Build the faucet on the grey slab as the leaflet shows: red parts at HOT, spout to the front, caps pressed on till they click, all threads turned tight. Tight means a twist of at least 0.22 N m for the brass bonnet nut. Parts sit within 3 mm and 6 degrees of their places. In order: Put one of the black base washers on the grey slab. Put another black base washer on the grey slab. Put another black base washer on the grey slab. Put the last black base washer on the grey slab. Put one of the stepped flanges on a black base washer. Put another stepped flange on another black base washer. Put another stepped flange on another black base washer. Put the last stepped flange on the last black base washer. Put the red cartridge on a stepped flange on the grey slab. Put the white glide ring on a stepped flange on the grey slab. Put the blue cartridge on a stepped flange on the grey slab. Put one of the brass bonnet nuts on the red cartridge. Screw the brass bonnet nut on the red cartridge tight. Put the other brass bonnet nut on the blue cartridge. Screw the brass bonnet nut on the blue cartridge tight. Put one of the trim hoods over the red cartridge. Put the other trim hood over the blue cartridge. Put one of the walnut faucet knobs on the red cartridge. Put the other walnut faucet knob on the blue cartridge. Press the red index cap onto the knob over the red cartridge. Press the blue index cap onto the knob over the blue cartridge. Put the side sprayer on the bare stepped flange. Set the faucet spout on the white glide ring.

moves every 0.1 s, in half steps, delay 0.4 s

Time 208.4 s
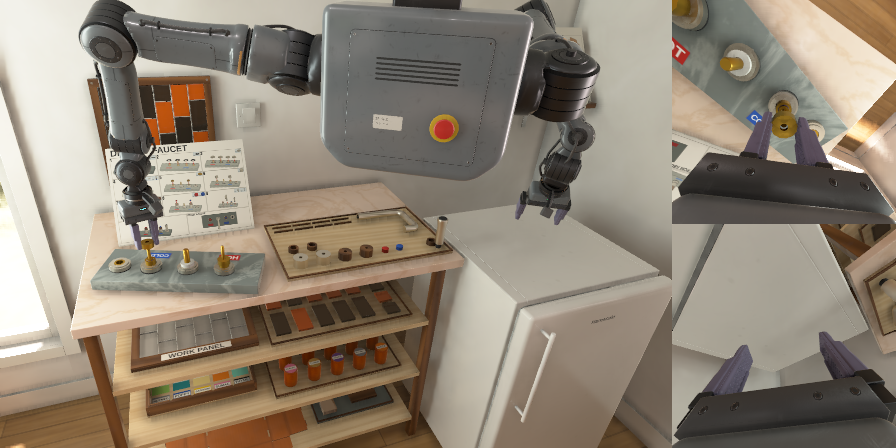C528 R648647536511589545403500524094e613521538 L379665513500600500419500441034e396529481

L500510500
L499510498
L500510500
L501510502
L500510500
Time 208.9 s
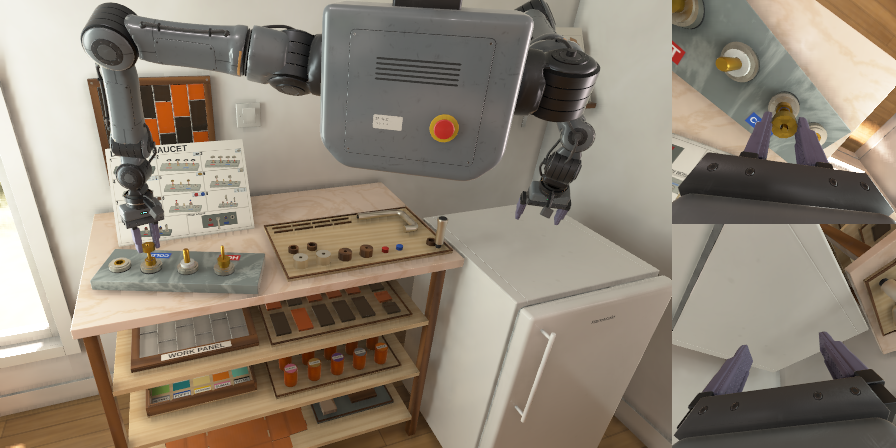C528 R648647536511588545403500524094e613521538 L379667514500600500420500441034e395530483

L499508498
L500508500
L500510500
L500510500
L500510500
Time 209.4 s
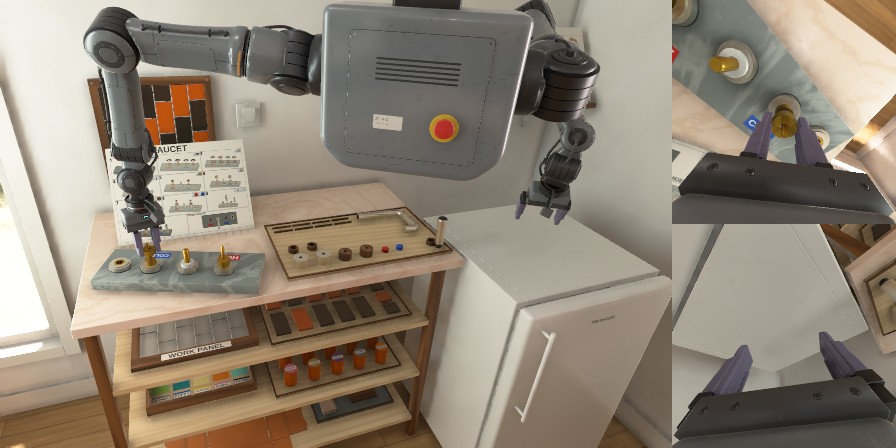C528 R648647536511588545403500524094e613521538 L379670514500600500419500441034e395532485

L498510501
L498510501
L500510500
L502508499e501504521
L500500500e500498500
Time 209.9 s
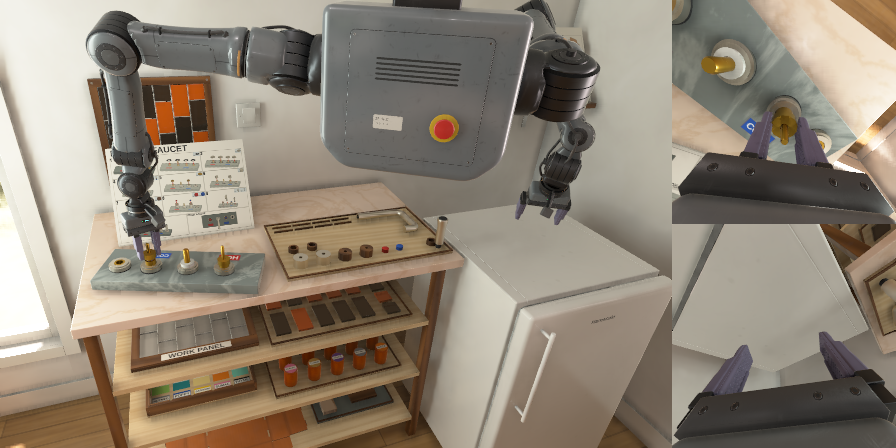C528 R648647536511589545403500524094e613521538 L379673514500600500420500441034e395534487

hold
hold
hold
hold
hold
